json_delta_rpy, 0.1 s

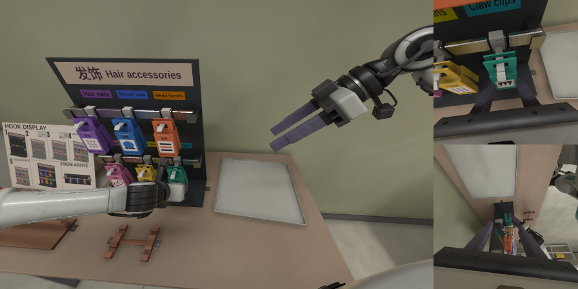R 406 -278 354, 33 56 -76, -80 59 9, 73. L 530 16 89, 59 -23 -77, -36 -93 0, 57. Base. Head -18 38. Camera 152 -27 579, 75 -24 -62, -31 -95 0

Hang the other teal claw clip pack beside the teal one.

{"left": {"position": {"x": 0.0, "y": 0.0, "z": -0.6}, "grip": 0.58}}
